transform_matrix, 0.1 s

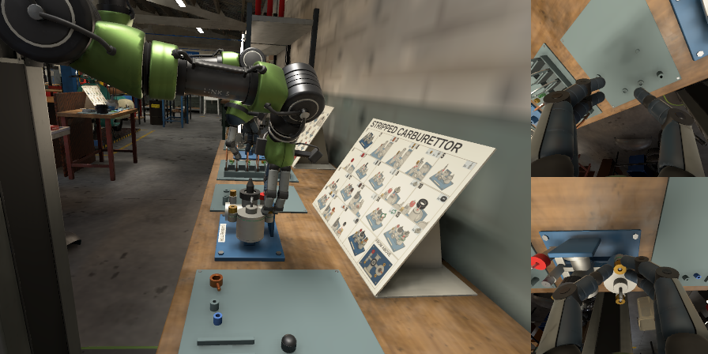R 449 -55 98, -10 -1 -100, 10 -100 0, 12, tips 0 -17 144, 12 10 146, -12 14 147. L 397 238 145, 15 18 -97, -62 -75 -24, 40, tips 0 29 146, 12 -28 146, -12 -28 146. Base. Camera 388 -641 331, 8 96 -28, 100 -7 6
right matrix: 0.991 0.097 -0.097 0.449 0.097 -0.995 -0.007 -0.055 -0.097 -0.002 -0.995 0.098; gripper: 0.012; thumb: 0.000 -0.017 0.144; index: 0.012 0.010 0.146; middle: -0.012 0.014 0.147
left matrix: 0.774 -0.616 0.148 0.397 -0.633 -0.752 0.183 0.238 -0.001 -0.235 -0.972 0.145; gripper: 0.040; thumb: 0.000 0.029 0.146; index: 0.012 -0.028 0.146; middle: -0.012 -0.028 0.146
base: 0.000 0.000 0.000

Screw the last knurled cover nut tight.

right matrix: 0.827 0.552 -0.104 0.448 0.555 -0.832 -0.004 -0.055 -0.089 -0.054 -0.995 0.099; gripper: 0.008; thumb: 0.000 -0.013 0.144; index: 0.012 0.008 0.145
left matrix: 0.774 -0.615 0.149 0.396 -0.633 -0.752 0.183 0.238 0.000 -0.236 -0.972 0.145; thumb: 0.000 0.030 0.146; index: 0.012 -0.027 0.146
